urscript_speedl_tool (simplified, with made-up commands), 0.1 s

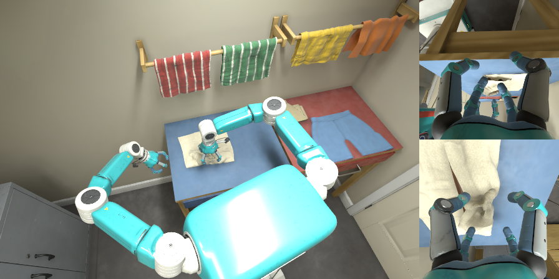R -43 985 564, 1 100 -1, -56 0 -83, 85, tips 0 -49 123, 49 0 123, 0 49 123, -49 0 123. L -282 1009 530, 49 87 11, -74 34 57, 52, tips 0 53 123, 31 0 123, 0 -12 123, -32 0 123. Base. Camera 1868, -4 83 56, 100 5 0

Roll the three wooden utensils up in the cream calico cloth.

right: speedl(in_tool([0.005, -0.014, -0.009, 0.00, 0.01, -0.18]), a=5)
right: rq_move(83)
right: set_thumb([0.000, 0.000, 0.000])
right: set_index([0.000, 0.000, 0.000])
right: set_middle([0.000, 0.000, 0.000])
right: set_ring([0.000, 0.000, 0.000])
left: speedl(in_tool([-0.010, -0.003, -0.013, -0.14, 0.18, 0.14]), a=5)
left: rq_move(151)
left: set_thumb([0.000, 0.000, 0.000])
left: set_index([0.000, 0.000, 0.000])
left: set_middle([0.000, 0.000, 0.000])
left: set_ring([0.000, 0.000, 0.000])
set_base([0.000, 0.000, 0.00])
